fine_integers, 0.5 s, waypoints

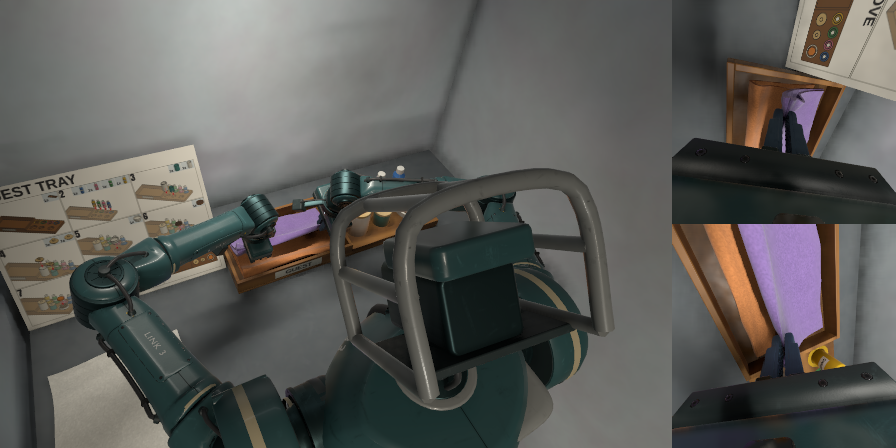R 538 -118 76, 39 0 -92, 92 0 39, 5. L 539 70 76, 38 1 -92, 92 0 38, 6. Base. Camera -104 243 903, 57 -35 -74, -45 -89 8
53835,-11836,7562,20079,20007,4026,492,53863,6957,7585,20104,20047,4095,617,0,0,0

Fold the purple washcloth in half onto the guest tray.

52055,-11794,5333,20034,19980,4067,539,52100,7025,5284,20059,20000,4167,550,-21,1,0
